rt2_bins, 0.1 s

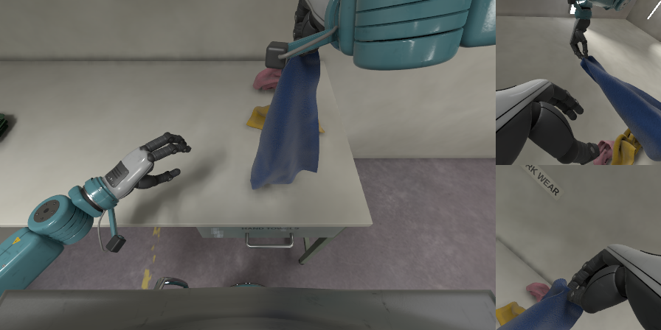R 471 -87 1219, 44 3 -90, 90 3 44, 0, tips 15 42 123, 21 54 125, 4 52 124. L 388 147 1017, 57 -61 -55, -37 41 -83, 52, tips 15 -13 124, 21 -80 126, 4 -80 126. Base. Head 0 57. Camera 115 0 1424, 54 0 -84, 0 -100 0

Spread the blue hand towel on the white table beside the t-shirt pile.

0 128 133 136 128 125 136 254 128 128 128 128 128 128 128 128 128 128 129 127 128 128 128 113 128 128 128 128 128 128 128 128 128 128 128 128 128 128
